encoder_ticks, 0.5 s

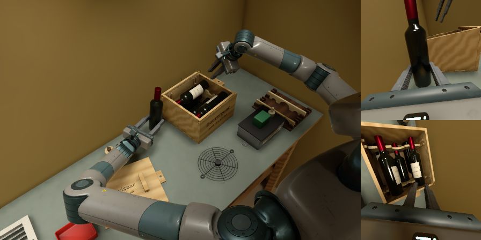R joints 75 29 -60 90 -123 86 -36, 794 -137 238, 50 17 -85, 87 -8 49, 24. L joints 72 46 -107 79 -136 -28 26, 771 175 96, 58 -80 -16, -82 -57 -11, 58. Torso joints 774. Base. Camera -34 425 989, 61 -29 -73, -45 -90 -2
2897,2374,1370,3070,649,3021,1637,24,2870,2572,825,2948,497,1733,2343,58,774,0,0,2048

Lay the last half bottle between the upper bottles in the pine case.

2783,2531,1504,3169,721,2908,1759,24,2715,2624,1168,3139,539,2145,2117,48,774,0,0,2048
